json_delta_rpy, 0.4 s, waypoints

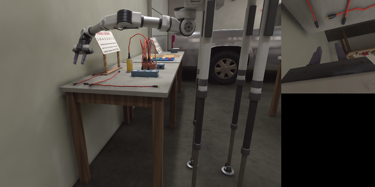R 891 168 951, -1 62 -79, -100 -2 0, 44. Base. Camera 195 1185 1102, 26 -92 -31, -97 -26 -3

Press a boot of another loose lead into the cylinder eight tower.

{"arm": {"position": {"x": 39.6, "y": 16.1, "z": -96.9}, "rotation": {"roll": 11.0, "pitch": -0.6, "yaw": -5.1}}}
